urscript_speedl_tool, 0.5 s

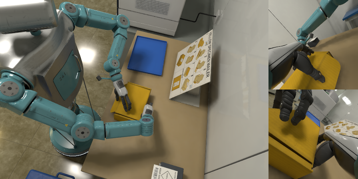R 132 967 450, -1 98 20, 34 -18 92, 88, tips 15 -4 124, 21 98 125, 4 99 125. L -3 907 482, 10 92 -38, -54 37 76, 92, tips 13 8 124, 21 -98 127, 4 -101 125. Base. Camera 1843, 6 84 54, 100 -7 0

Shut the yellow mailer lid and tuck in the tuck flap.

speedl(in_tool([0.000, 0.000, 0.000, 0.00, 0.00, 0.00]), a=5) # right
rq_move(20) # right
set_thumb([0.000, 0.000, 0.000]) # right
set_index([0.000, 0.000, 0.000]) # right
set_middle([0.000, 0.000, 0.000]) # right
speedl(in_tool([0.030, 0.048, 0.003, 0.22, 0.40, 0.08]), a=5) # left
rq_move(48) # left
set_thumb([0.006, 0.003, 0.000]) # left
set_index([0.000, 0.000, 0.000]) # left
set_middle([0.000, 0.000, 0.000]) # left
set_base([0.000, 0.000, 0.000])
